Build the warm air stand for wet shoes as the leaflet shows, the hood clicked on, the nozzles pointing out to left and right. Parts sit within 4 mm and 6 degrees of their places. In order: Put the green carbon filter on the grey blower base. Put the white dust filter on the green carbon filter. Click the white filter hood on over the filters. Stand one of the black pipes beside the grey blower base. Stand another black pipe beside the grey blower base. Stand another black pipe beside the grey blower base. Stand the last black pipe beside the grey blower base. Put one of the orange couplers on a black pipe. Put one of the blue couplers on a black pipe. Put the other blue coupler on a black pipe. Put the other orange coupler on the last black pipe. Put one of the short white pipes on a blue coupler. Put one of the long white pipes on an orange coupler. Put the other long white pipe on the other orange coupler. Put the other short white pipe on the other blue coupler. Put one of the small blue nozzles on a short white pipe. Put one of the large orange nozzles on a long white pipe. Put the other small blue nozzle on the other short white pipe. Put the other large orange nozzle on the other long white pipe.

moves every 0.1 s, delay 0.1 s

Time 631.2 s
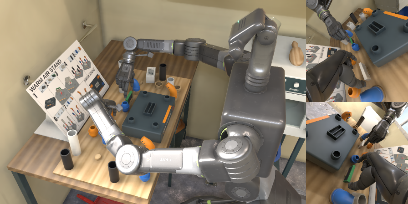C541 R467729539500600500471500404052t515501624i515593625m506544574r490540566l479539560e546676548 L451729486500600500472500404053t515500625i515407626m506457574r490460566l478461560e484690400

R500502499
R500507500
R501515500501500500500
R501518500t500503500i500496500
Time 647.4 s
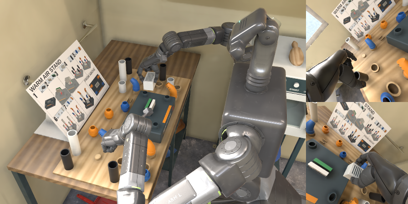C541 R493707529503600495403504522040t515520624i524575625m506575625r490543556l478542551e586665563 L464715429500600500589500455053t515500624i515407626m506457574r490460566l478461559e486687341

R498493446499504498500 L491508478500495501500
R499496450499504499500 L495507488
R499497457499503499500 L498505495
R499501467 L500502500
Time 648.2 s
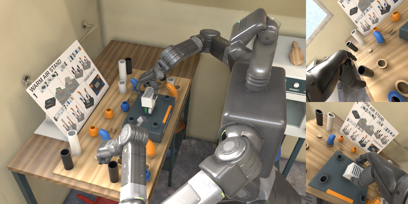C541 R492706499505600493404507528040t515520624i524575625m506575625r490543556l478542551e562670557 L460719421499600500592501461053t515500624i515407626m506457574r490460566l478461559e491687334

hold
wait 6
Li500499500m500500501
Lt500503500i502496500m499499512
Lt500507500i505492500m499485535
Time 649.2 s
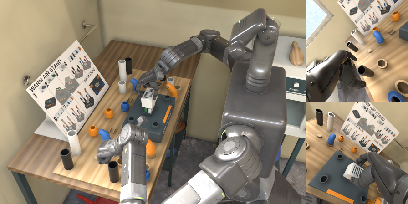C541 R492706499505600493404507528040t515520624i524575625m506575625r490543556l478542551e562671557 L461719421499600500592501461054t515500624i515406626m506457575r490460566l478461559e490687334

Lt500510499i506490499m499463546
Lt500509499i506492499m501443536
Lm501454515
Lm501473502
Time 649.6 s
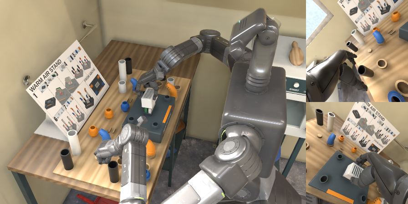C541 R492706499505600493404507528040t515520624i524575625m506575625r490543556l478542551e562671557 L461719421499600500592501461094t515512623i522395625m505410626r490460566l478461559e490687334

Lm501490499
hold
hold
hold
R500500500 Lt500491502i500504501m500504500
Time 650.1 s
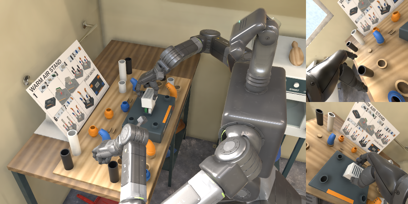C541 R492706499505600493404507528040t515520624i524575625m506575625r490543556l478542551e562671557 L461719421499600500592501461096t515512623i523396625m507394626r490460566l478461559e490687334

R500501500502501500500 Lt500485502i500510501m500510500
R500503500 Lt500485501i500510500m500511500
R501504500502500500500 Lt500489500i501507499m500511500
R501505500 Lt500491500i501508499m500511500
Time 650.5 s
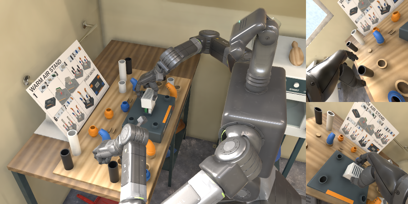C541 R492708500505600495405507529040t515520624i524575625m506575625r490543556l478542551e561671557 L461719421499600500592501461076t515497625i523407626m507404626r490460566l478461559e490687334

R501505500 Lt500488500i500511500m500511500
R501505500 Lt500490500i500511500m500512500
R501505500 Lt500497500i500510500m500511500
R501505499 Lt500498500i500505500m500505500
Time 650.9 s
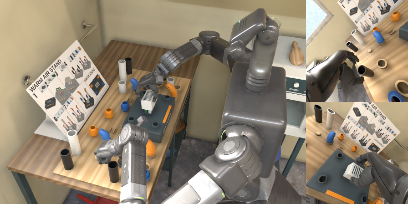C541 R492710500506600495404507529040t515520624i524575625m506575625r490543556l478542551e562672557 L461719421499600500592501461051t515485625i524419626m507419626r490460566l478461559e490687334

R500505499 Li500501500
R500504499 Lt501488498i499505499m500505498r500500499l501500499
R501504500 Lt500498500i500501500m500502500r500500501l501500501
R501504500e501498501
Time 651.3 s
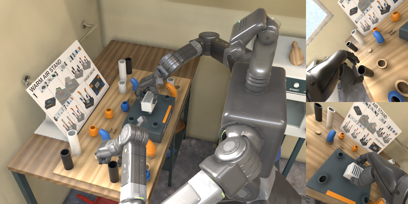C541 R492712500506600495404507529040t515520624i524575625m506575625r490543556l478542551e562673557 L461719421499600500592501461039t516479624i523425625m506425625r490460565l479461559e490687334

R501504500 Lr500500501l500500501
R501503500 Lt500502500m500499500
R502502499
R502501498
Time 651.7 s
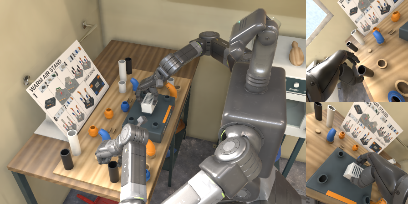C541 R492714500506600495404507529040t515520624i524575625m506575625r490543556l478542551e562673557 L461719421499600500592501461043t515482625i524424626m507424626r490460567l479461560e490687334

R502500497
R501501497500500501500
R501503498501500502500
R501504498502500502500 L501500500
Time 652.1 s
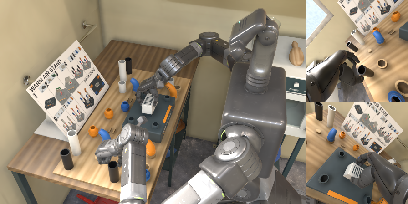C541 R492715499505600495404506529040t515520624i524575625m506575625r490543556l478542551e562674557 L461719421499600500592501461044t515482625i524424626m507423625r490460567l479461560e490687334

R502505498503500502500
R502505498503500502500
R502505499503500502500
R501504499503500502500
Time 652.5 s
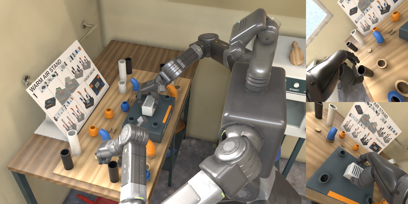C541 R493718499502600499404502529040t515520624i524575625m506575625r490543556l478542551e562675556 L461719421499600500592501461044t515482625i524424626m507423625r490460567l479461560e490687334

R501503499503500501500
hold
hold
R501504500
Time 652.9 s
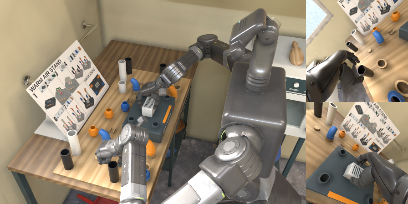C541 R493719499501600502404500529040t515520624i524575625m506575625r490543556l478542551e561676556 L461719421499600500592501461044t515482625i524424626m507423625r490460567l479461560e490687334

R501508500
R501510500
R501512500
R501512500
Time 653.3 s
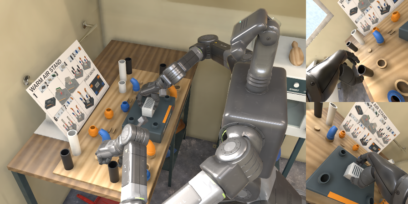C541 R493719498500600502404499529040t515520624i523575625m506575625r490543556l478542551e561677556 L461719421499600500592501461044t515482625i524424626m507423625r490460567l479461560e490687334

hold
R501507501
R501502501
R501498500
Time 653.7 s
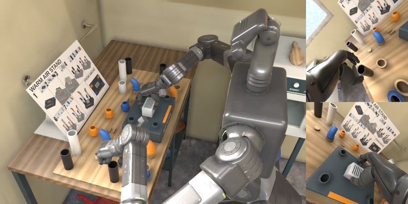C541 R493719498500600502404499529040t515520624i523575625m506575625r490543556l478542551e561677556 L461719421499600500592501461044t515482625i524424626m507423625r490460567l479461560e490687334

R501495500
R501495500
hold
hold
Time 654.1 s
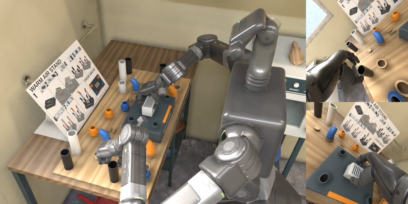C541 R493718499501600502404500529040t515519624i523575625m506575625r490543556l478542551e561676556 L461719421499600500592501461044t515482625i524424626m507423625r490460567l479461560e490687334

hold
R500496499
R501494499
R501493499
R501495500
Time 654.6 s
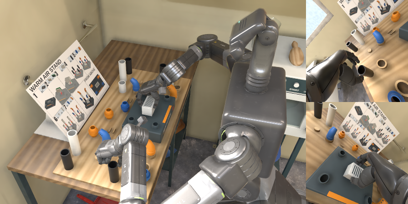C541 R493717498501600502404500529040t515519624i523575625m506575625r490543556l478542551e561676556 L461719421499600500592501461044t515482625i524424626m507423625r490460567l479461560e490687334

R500498500
R500502500
R501505500
R501506500
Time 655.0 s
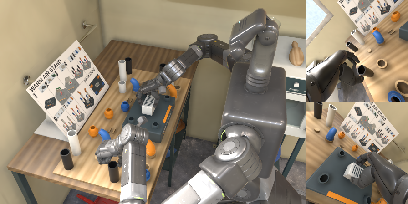C541 R493716499501600502404500529040t515519624i523575625m506575625r490543556l478542551e561676556 L461719421499600500592501461044t515482625i524424626m507423625r490460567l479461560e490687334

R501505500
R501503499t502529492i499485497m500486496
R501501499t501510498i500495499m500495499
Rt500499500i500501500m500501500
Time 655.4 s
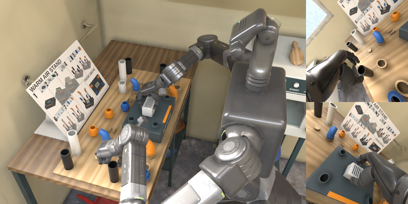C541 R493719499501600502404500529041t515519624i524575625m506575625r490543556l478542551e561677556 L461719421499600500592501461044t515483625i524424626m507423625r490460567l479461560e490687334

Rt500499500
Rt500499500i500502500m500502500
Rt500499500i500502500m500502500
Rt500494500i500506500m500505500r500499501l500499501
Rt500493500i500506500m500505500r500498504
